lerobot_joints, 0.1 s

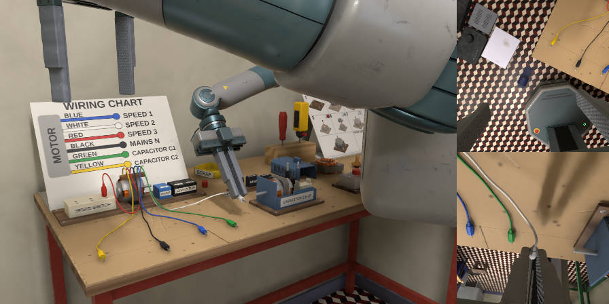R joints 92 54 -111 109 -55 76 -102, 426 -237 865, -51 36 -78, -57 -82 0, 12. L joints 110 36 -81 113 -67 102 -99, 500 146 1133, 0 0 -100, 0 -100 0, 128. Torso joints 664. Base. Camera 100 611 1174, 37 -90 -22, -92 -38 0
{"right_j1.pos": 92.1, "right_j2.pos": 54.4, "right_j3.pos": -110.7, "right_j4.pos": 108.6, "right_j5.pos": -54.9, "right_j6.pos": 75.8, "right_j7.pos": -102.4, "right_grip.pos": 9, "left_j1.pos": 110.3, "left_j2.pos": 35.9, "left_j3.pos": -81.4, "left_j4.pos": 112.6, "left_j5.pos": -66.6, "left_j6.pos": 102.0, "left_j7.pos": -99.5, "left_grip.pos": 100, "t1.pos": 664.1, "forward.pos": 0.0, "left.pos": 0.0, "turn_left.pos": 0.0}

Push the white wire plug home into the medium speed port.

{"right_j1.pos": 99.5, "right_j2.pos": 50.8, "right_j3.pos": -109.3, "right_j4.pos": 111.4, "right_j5.pos": -60.7, "right_j6.pos": 76.2, "right_j7.pos": -92.7, "right_grip.pos": 0, "left_j1.pos": 110.3, "left_j2.pos": 35.9, "left_j3.pos": -81.4, "left_j4.pos": 112.5, "left_j5.pos": -66.6, "left_j6.pos": 102.0, "left_j7.pos": -99.6, "left_grip.pos": 100, "t1.pos": 663.9, "forward.pos": -0.1, "left.pos": 0.1, "turn_left.pos": 0.0}
